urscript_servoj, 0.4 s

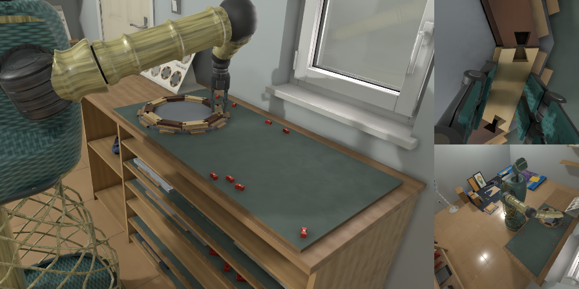R joints 108 13 58 87 -69 -65 5, 782 78 56, 0 0 -100, 87 -50 0, 33. Torso joints 612. Base. Camera -25 -1106 625, 50 73 -46, 84 -54 5
servoj([1.8872, 0.2198, 1.0146, 1.5242, -1.2047, -1.1273, 0.0811])
rq_move(180)
set_torso([0.612])
set_base([0.000, 0.000, 0.0000])

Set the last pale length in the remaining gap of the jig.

servoj([1.8751, 0.2204, 1.0218, 1.5189, -1.2155, -1.1308, 0.0833])
rq_move(254)
